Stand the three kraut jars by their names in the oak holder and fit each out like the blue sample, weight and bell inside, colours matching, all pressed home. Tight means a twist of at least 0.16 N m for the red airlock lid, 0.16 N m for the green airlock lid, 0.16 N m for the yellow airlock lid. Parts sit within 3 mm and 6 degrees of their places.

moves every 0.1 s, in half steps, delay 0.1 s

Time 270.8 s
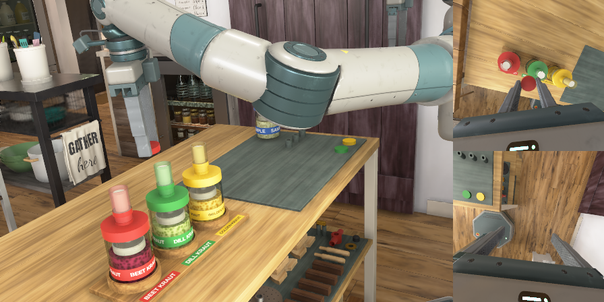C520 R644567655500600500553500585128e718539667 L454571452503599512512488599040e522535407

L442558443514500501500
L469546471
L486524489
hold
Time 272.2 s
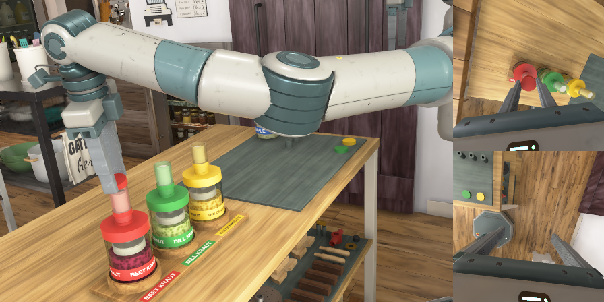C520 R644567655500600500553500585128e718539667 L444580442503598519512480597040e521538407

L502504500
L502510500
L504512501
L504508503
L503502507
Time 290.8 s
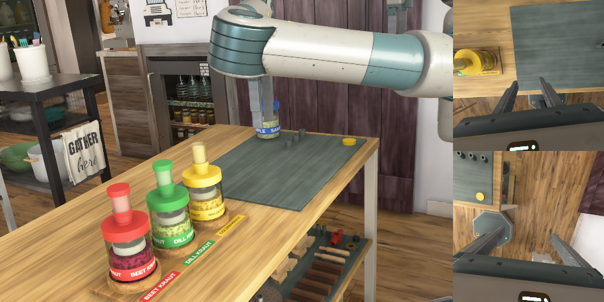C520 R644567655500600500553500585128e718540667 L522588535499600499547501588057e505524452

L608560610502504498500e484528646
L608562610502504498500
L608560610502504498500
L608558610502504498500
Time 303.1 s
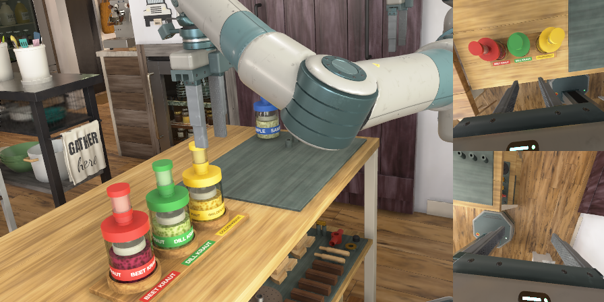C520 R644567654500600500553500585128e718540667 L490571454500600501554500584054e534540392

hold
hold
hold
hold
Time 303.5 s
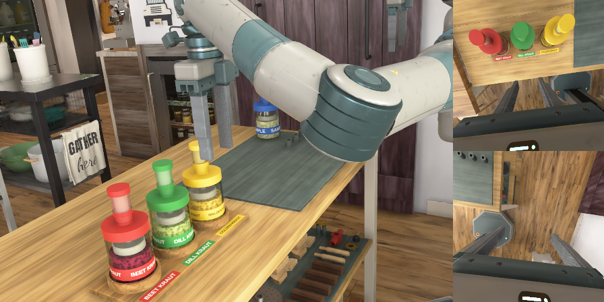C520 R644567655500600500553500585128e717539667 L491573451500600500554500584054e537541389

hold
hold
hold
hold
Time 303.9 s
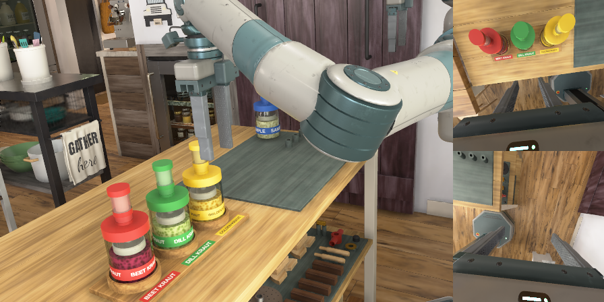C520 R644567655500600500553500585128e717540667 L491573451500600500554500584054e537541389

hold
hold
hold
hold
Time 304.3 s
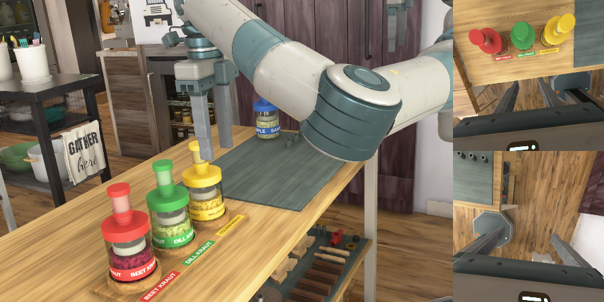C520 R644567655500600500553500585128e717540667 L491573451500600500554500584054e537541389

done
